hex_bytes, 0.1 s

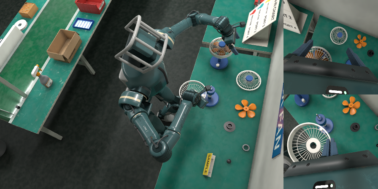R 106 1218 548, 35 89 30, 65 0 -76, 2. L 346 1188 878, 49 86 -12, -23 0 -97, 110. Base. Camera 1463, -18 88 44, 98 20 0

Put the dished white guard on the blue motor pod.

88382E83D800800800FF2800800800800800800000800800800
